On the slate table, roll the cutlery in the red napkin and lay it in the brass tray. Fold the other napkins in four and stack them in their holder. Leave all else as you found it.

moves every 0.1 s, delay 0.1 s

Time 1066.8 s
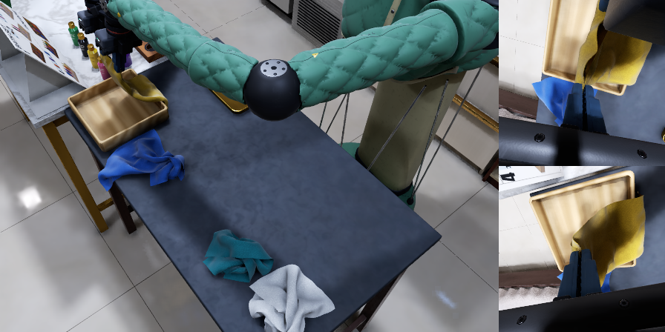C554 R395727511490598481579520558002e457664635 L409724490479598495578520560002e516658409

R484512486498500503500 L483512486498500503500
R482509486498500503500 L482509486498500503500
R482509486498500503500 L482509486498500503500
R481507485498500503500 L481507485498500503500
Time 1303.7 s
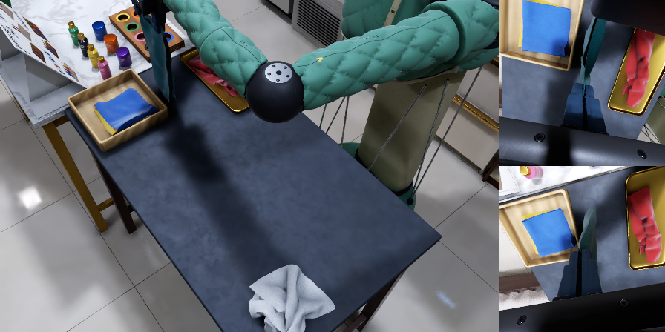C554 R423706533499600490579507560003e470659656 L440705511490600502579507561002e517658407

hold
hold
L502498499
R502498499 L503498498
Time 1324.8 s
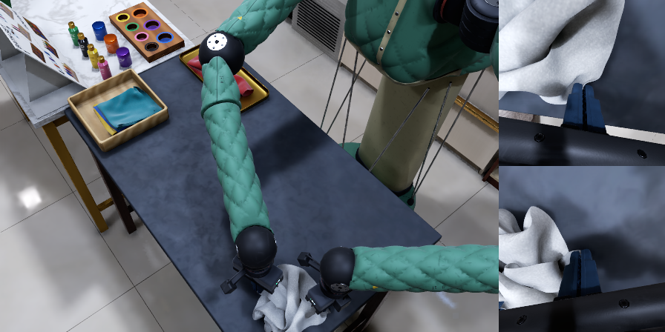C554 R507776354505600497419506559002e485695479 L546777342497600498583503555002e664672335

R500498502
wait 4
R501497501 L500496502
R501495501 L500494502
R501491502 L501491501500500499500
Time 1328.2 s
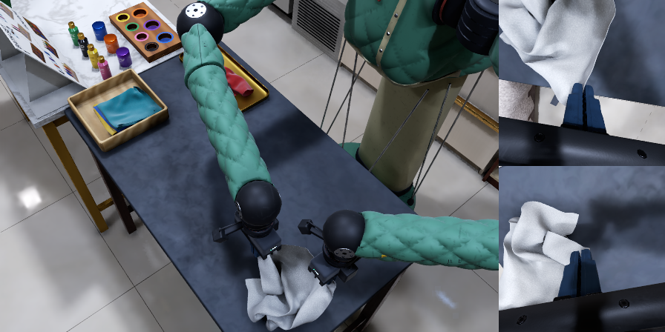C554 R505744366500600500448500585002e471678490 L545744349500600500582500557002e669664336

R498472519501514500500 L498473511
R497473519500514500500 L498474511500499499500
R497475521500514500500 L498474512
R497475522500514500500 L498475514
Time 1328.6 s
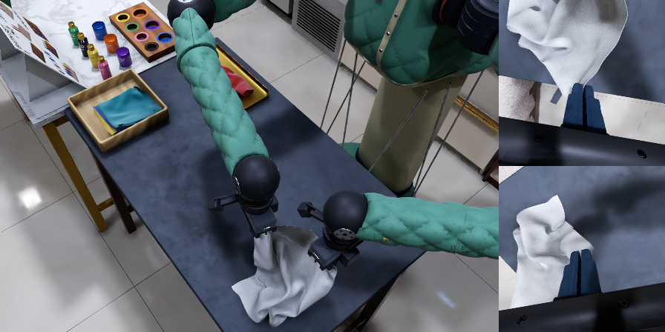C554 R504733374500600500466500594002e465673496 L544733353500600500581500558002e668662335

R497475524500515500500 L497476515
R496475526501516500500 L497476516e490493497
R496476529501516499500 L496474518500499500500e489493497
R496475531500516499500 L496474520e488495498
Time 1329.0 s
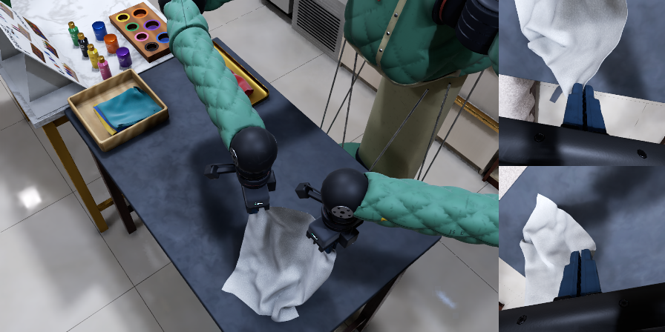C554 R502723384500600500488500599002e459669505 L543723359500600500581500558002e666659335

R496476532500517500500 L496476522e486496498
R496476532500517500500 L495477523e486495497
R496478532501516500500 L494478523e483494497
R495479533501515500500 L494479524e482495497
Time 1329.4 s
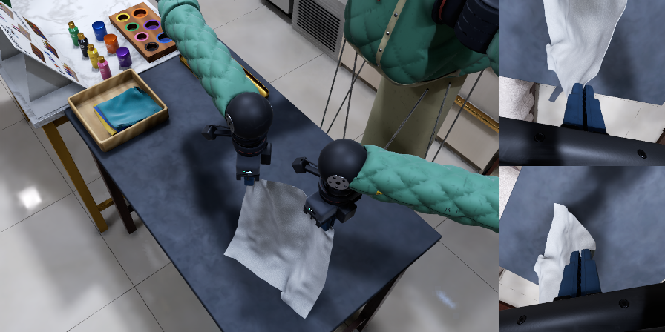C554 R500714397500600499512500599002e453665516 L541714367500600500581500559002e662656334

R495480534501516500500 L494479525
R496482535500515500500 L495482525500499500500
R496482536500515500500 L494483527
R495485537500514499500 L494485527
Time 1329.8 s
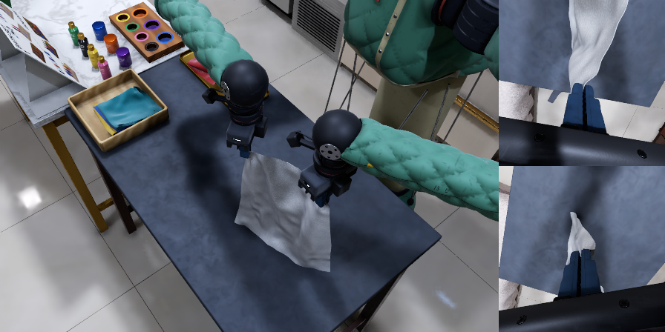C554 R498705412500600500537500593002e448662528 L538706379500600499580500560002e655654333

R495487537500514499500 L494487528
R496490538501513500500 L495489529
R497493537501511500500 L495492528
R497494536500510500500 L495495527
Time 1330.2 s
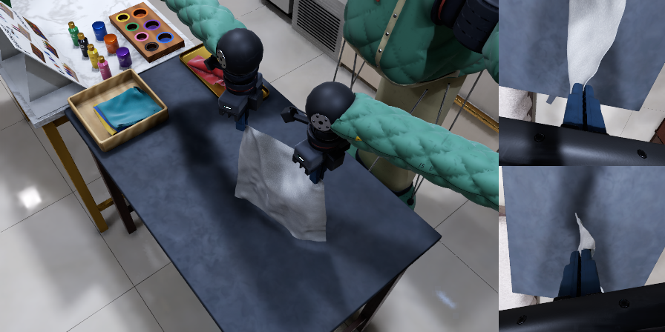C554 R497702426500600500552500586002e445661542 L536702389500600499580500559002e647653333

R497496535500510500500 L495496527
R497496535501510500500 L495496528501499500500e475496500
R498497535501509500500 L495496528
R498496536500508500500 L496497528
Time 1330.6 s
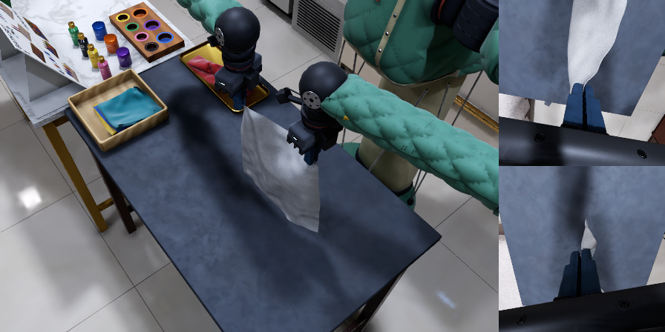C554 R495700440500600500563500577002e442660555 L533700399500600500580500560002e638651332

R498498536500508500500 L496498529
R498497535500508499500 L496496528
R499498535500507499500 L496497528
R499498535500507500500 L496498528e472497503
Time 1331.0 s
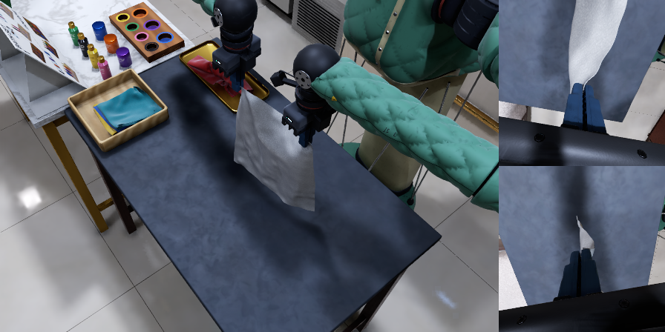C554 R494700454500600500572500570002e441661570 L531700411500600500580500560002e628650333

R499497534501506500500 L496498529
R499497534501505500500 L497497529
R499498532500505500500 L497498527
R500499527500504500500 L498498523
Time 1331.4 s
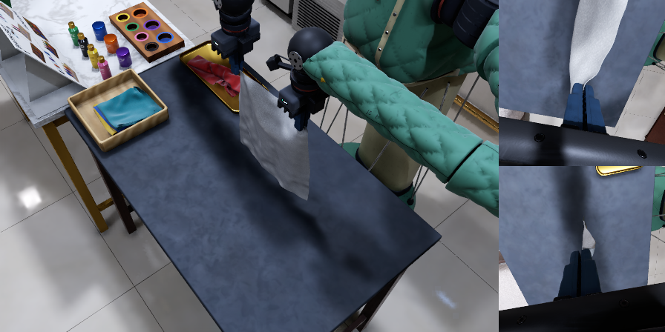C554 R493699468500600500577500563002e442661583 L530699422500600500580500560002e618648334

R500499520 L498498517
R500499512500501500500 L499498511
R501499506500501500500 L500499505
hold
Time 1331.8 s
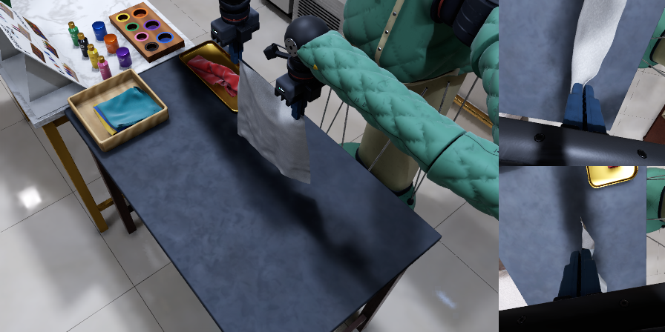C554 R493699475500600500579500561002e442661589 L529699428500600500580500560002e613648335

hold
hold
hold
hold
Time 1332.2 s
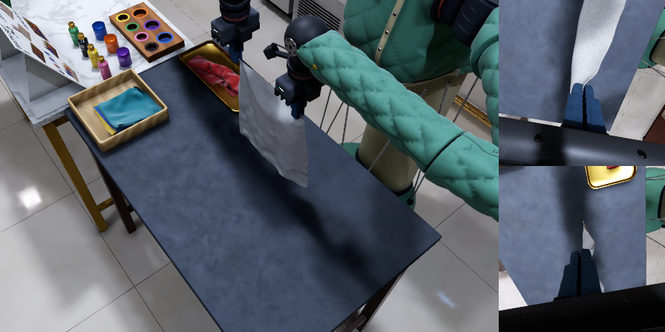C554 R493699476500600500579500561002e442661589 L529699428500600500580500560002e613648335

hold
hold
hold
hold
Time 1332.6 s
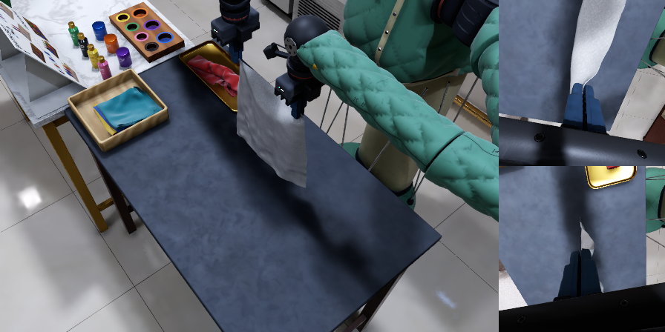C554 R493699476500600500579500561002e442661589 L529699428500600500580500560002e613648335

hold
hold
hold
hold
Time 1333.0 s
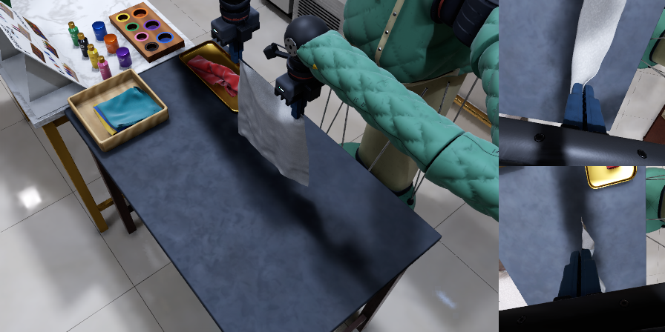C554 R493699476500600500579500561002e442661589 L529699428500600500580500560002e613648335

hold
hold
hold
hold
